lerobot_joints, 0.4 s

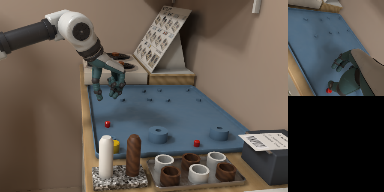R joints 19 45 88 50 -70 -10, 513 -481 87, 0 0 -100, 99 13 0, 30, tips 15 24 125, 24 69 125, 6 69 125, -10 40 66, -21 39 60. Torso joints 423. Base. Camera 136 -1229 369, 53 78 -32, 84 -54 6
{"j1.pos": 18.9, "j2.pos": 44.7, "j3.pos": 87.7, "j4.pos": 49.8, "j5.pos": -70.2, "j6.pos": -9.5, "grip.pos": 31, "thumb_x.pos": 14.9, "thumb_y.pos": 24.3, "thumb_z.pos": 124.6, "index_x.pos": 23.9, "index_y.pos": 69.4, "index_z.pos": 125.1, "middle_x.pos": 6.1, "middle_y.pos": 69.2, "middle_z.pos": 125.4, "ring_x.pos": -10.0, "ring_y.pos": 40.1, "ring_z.pos": 66.2, "little_x.pos": -21.4, "little_y.pos": 38.9, "little_z.pos": 59.6, "t1.pos": 422.9, "forward.pos": 0.0, "left.pos": 0.0, "turn_left.pos": 0.0}

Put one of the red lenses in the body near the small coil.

{"j1.pos": 16.8, "j2.pos": 47.7, "j3.pos": 80.3, "j4.pos": 56.5, "j5.pos": -64.1, "j6.pos": -17.8, "grip.pos": 31, "thumb_x.pos": 15.0, "thumb_y.pos": 24.1, "thumb_z.pos": 124.7, "index_x.pos": 24.0, "index_y.pos": 69.5, "index_z.pos": 125.2, "middle_x.pos": 5.8, "middle_y.pos": 69.5, "middle_z.pos": 125.4, "ring_x.pos": -10.0, "ring_y.pos": 40.2, "ring_z.pos": 66.6, "little_x.pos": -21.2, "little_y.pos": 38.9, "little_z.pos": 59.6, "t1.pos": 422.9, "forward.pos": 0.0, "left.pos": 0.0, "turn_left.pos": 0.0}
